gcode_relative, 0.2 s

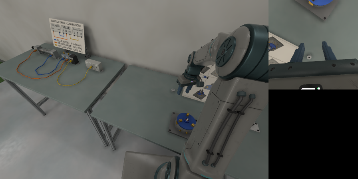R 505 -87 149, -1 0 -100, -33 94 0, 46. Base. Camera 3 159 674, 68 7 -73, 11 -99 0

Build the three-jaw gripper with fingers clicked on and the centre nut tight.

G91 G1 X56.6 Y6.0 Z-6.7 A0.0 B-0.2 C13.5 S46.3
